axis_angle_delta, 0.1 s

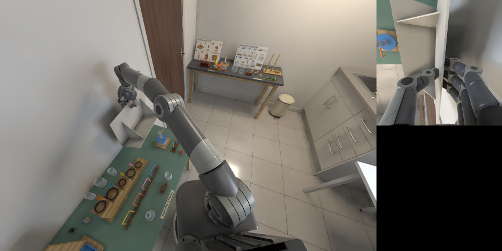R 747 468 370, 13 25 -96, 39 87 29, 0, tips 0 -10 174, 30 10 177, 0 10 177, -30 10 177. Base. Camera 16 147 997, 61 -9 -79, -14 -99 0

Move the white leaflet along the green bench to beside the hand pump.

position: 0.9 0.5 -4.3; rotation: 0.45 -0.03 -0.89 2.7; thumb: 0.0 2.7 -1.5; index: 0.0 -1.8 -0.8; middle: 0.0 -1.8 -0.8; ring: 0.0 -1.9 -0.9
base: 0.0 0.0 0.0
